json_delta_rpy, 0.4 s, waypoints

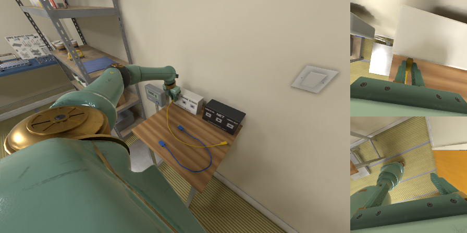R 275 -387 360, 0 0 -100, 0 -100 0, 110. L 539 568 69, 24 4 -97, 14 -99 0, 15. Base. Head 49 45. Camera 110 62 553, 47 54 -70, 76 -66 0

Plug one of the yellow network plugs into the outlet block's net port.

{"right": {"position": {"x": 0.6, "y": -0.1, "z": -0.2}}, "left": {"position": {"x": 16.1, "y": 2.6, "z": -0.2}, "rotation": {"roll": 0.1, "pitch": -0.3, "yaw": 0.1}, "grip": 0.00}, "base": {"forward": -0.2, "left": 0.0, "turn_left": 0.0}}
